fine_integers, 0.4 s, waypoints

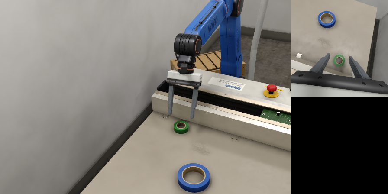R 814 -565 91, 35 -25 -90, -57 -82 1, 80. Camera 1852 -895 955, -80 15 -58, 24 97 -9
81377,-56507,9052,28093,-8678,6240,8044

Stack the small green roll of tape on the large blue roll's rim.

81704,-56682,6827,28078,-8631,6304,8045
